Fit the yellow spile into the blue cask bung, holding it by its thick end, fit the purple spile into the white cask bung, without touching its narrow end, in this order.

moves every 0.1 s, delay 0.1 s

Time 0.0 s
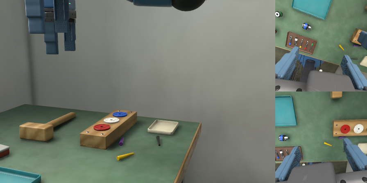C512 R453515432500600500518500598094e529478418 L458503393500600500518500598094e519469347

hold
R502502499501496498500 L494499492502498502500
R506506499502490494500 L485499481504496506500
R511513498502486492500 L479500474506494508500
R516520496502484492480 L478500471506493508500
R522527495502484492500 L484500479504495506500
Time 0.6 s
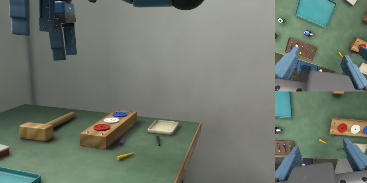C512 R456520432509600503501497600087e528478417 L451502385491599506511495599094e519474342

R526533496503485492474 L494500491
R529537497503485492500 L500499500500500501500
R530539497502485492480
R530540496502486493500
R529541495502487493500 L500500500
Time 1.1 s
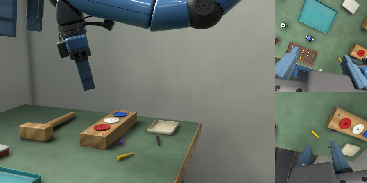C512 R473542429522597513469494595040e539491412 L449502381486599508508493599094e519477338

R529540494502486492500
R528540494502485492500
R525540495503485492500
R522538497503485492500
R517532498502485493500
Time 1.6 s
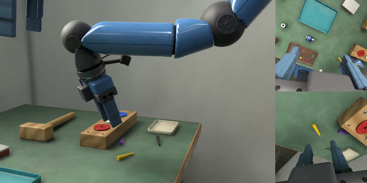C512 R487564427531591526443497582040e548498408 L448502381486599508508493599094e519477338

R512527498502485493500
R506518499502489494500
hold
R500500499
hold
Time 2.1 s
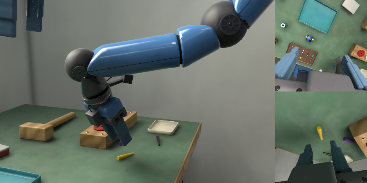C512 R490572426534588533431500572040e547498406 L448502381487599508508493599094e519477338

R501500500
hold
R500502501500500500486
R500512501
R501521501500501500500
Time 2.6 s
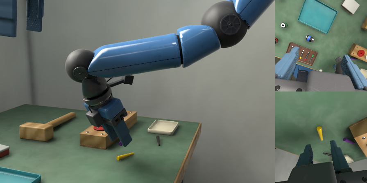C512 R491575427534588533431500572035e546497406 L449502381486599508508493599094e519477338

R501522501
R501518500
R500513500
R500509500
R500504500
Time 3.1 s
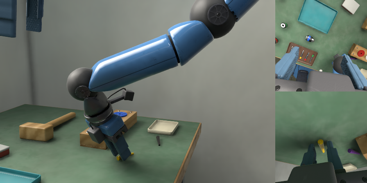C512 R491583427535588532432500573026e541493406 L448502381487599508508493599094e519477338

hold
R500500500500500500474
hold
hold
hold
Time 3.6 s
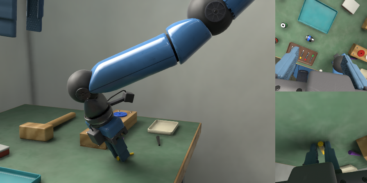C512 R491584427535588532432500573012e540492407 L449502381487599508508493599094e519477338

hold
hold
R500489503499501502500
R499479506498501504500
R501478510496502508500
R501479514494504512500
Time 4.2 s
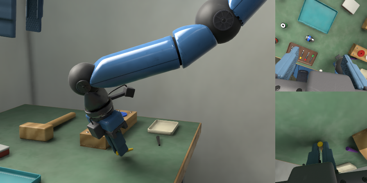C512 R490580428532590531432499573010e546497407 L448503381487599508508493599094e519477338

R501481518492505514500
R499482522492505516500
R498484525492505516500
R498485527492505516500
R499487530492505516500
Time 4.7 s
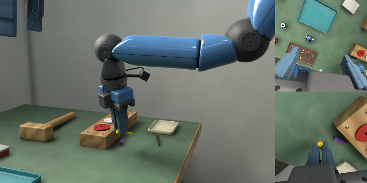C512 R490569438508598515440493580010e563507413 L449502381487599508508493599094e519477338

R499488531492505516500
R498489533492506516500
R498490533492506516500
R498491534492505517500
R498492534492505517500
